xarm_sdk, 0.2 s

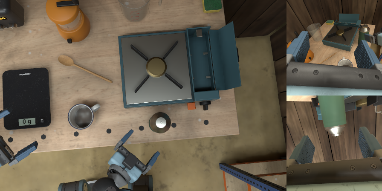R 377 -187 171, 64 -64 -44, 70 71 0, 92. L 451 102 358, 46 -88 -7, -83 -41 -37, 94. Camera 430 -190 1030, 12 -2 -99, -9 -100 1
right.set_servo_cartesian([377.4, -186.7, 171.0, -179.9, 64.2, 135.3])
right.set_gripper_position(829)
left.set_servo_cartesian([451.3, 101.9, 357.6, -100.7, -67.7, -142.5])
left.set_gripper_position(850)

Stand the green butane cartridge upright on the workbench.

finish()
